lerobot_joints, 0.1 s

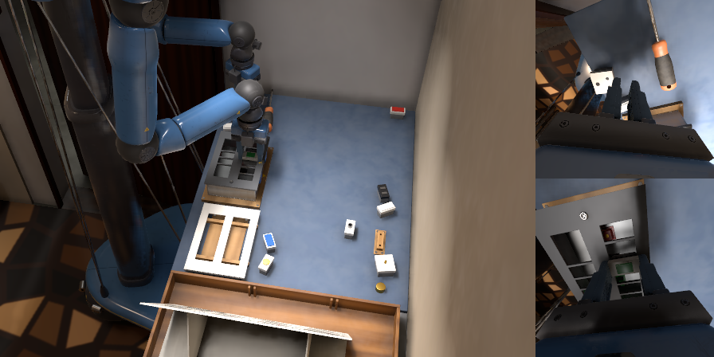R joints -32 -16 109 0 -93 137, 294 -81 900, 0 0 -100, 97 -26 0, 44. L joints -15 -22 115 0 -93 -118, 289 159 907, 0 0 -100, 73 -69 0, 15. Torso joints 833. Base. Camera 237 -1322 2214, 6 66 -75, 100 -8 0
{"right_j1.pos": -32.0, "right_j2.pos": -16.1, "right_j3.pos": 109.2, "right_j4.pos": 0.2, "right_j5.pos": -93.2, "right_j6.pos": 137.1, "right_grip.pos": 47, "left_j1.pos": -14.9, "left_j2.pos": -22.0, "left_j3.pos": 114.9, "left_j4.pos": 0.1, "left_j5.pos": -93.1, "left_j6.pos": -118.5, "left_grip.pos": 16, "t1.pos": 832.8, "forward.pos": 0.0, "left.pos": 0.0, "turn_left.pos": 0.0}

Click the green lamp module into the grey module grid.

{"right_j1.pos": -32.2, "right_j2.pos": -16.4, "right_j3.pos": 109.1, "right_j4.pos": 0.0, "right_j5.pos": -92.5, "right_j6.pos": 137.3, "right_grip.pos": 63, "left_j1.pos": -14.9, "left_j2.pos": -22.0, "left_j3.pos": 114.8, "left_j4.pos": 0.1, "left_j5.pos": -93.1, "left_j6.pos": -118.5, "left_grip.pos": 16, "t1.pos": 832.8, "forward.pos": 0.0, "left.pos": 0.0, "turn_left.pos": 0.0}
